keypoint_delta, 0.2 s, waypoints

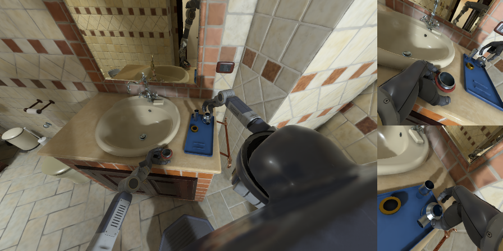R 129 588 636, 0 100 -1, -43 0 90, 55, tips 15 12 125, 24 82 126, 6 82 126, -10 40 66, -22 39 60. L -131 642 347, 77 50 40, 46 0 -89, 47, tips 15 -4 125, 15 -88 125, 7 -44 74, -10 -40 66, -22 -39 60. Base. Head -35 48. Camera 670, 0 75 67, 100 0 0

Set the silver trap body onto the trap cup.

R500506500495500511505500489t500511499i499494499m500495499r500500498l501500498 L500500500497500505503500495t500496500i500505500m500500500r500500499l500500500 B500500500
